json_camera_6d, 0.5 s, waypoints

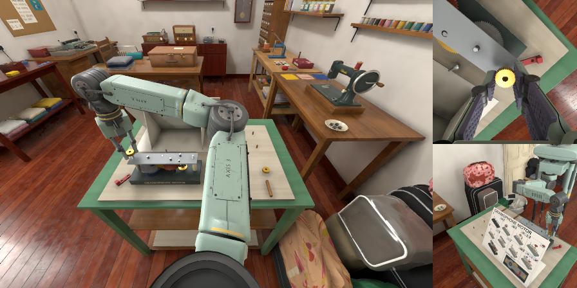R -321 24 574, 0 74 68, -77 43 -47, 26. Camera 1316, 0 -74 -67
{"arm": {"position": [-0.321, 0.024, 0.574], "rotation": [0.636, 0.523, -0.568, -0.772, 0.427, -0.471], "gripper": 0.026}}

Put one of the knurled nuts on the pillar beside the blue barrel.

{"arm": {"position": [-0.319, 0.028, 0.578], "rotation": [0.633, 0.525, -0.569, -0.774, 0.424, -0.471], "gripper": 0.018}}
